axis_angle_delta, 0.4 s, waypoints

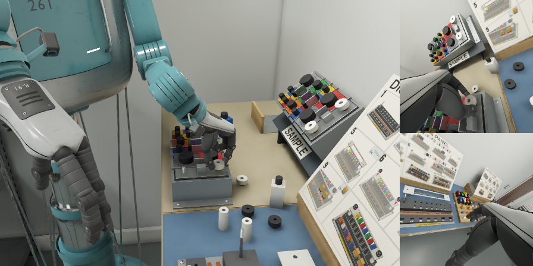R 507 -253 272, 0 0 -100, 100 0 0, 96, tips 15 -12 123, 21 106 124, 4 106 125. L 413 149 88, 0 0 -100, -25 -97 0, 11, tips 15 -29 124, 16 -65 125, 7 -44 73. Base. Camera 814 -390 512, -57 68 -46, 77 64 -1

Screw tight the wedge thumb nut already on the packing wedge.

right position: 0.0 0.0 0.0
left position: 0.0 0.0 0.0; rotation: 0.00 0.00 -1.00 34.1; gripper: 0.0; thumb: 0.1 -1.6 -0.5; index: 0.2 1.6 -0.5; middle: 0.0 0.0 -0.4
base: 0.0 0.0 0.0
